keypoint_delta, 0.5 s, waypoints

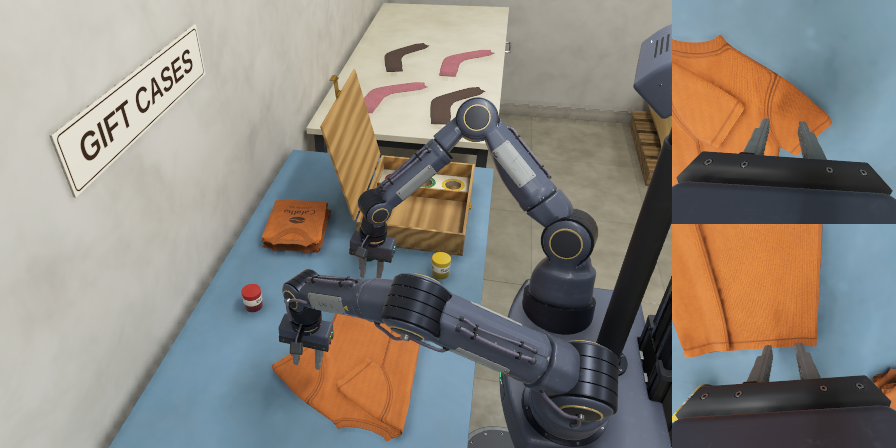R 44 1056 1146, -5 100 2, -95 -5 30, 33. L -114 1049 857, -5 100 1, -97 -5 26, 41. Base. Camera 1113, -3 61 79, 100 5 0

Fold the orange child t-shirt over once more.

R455533514511497496511503499 L440540534512503497513497497
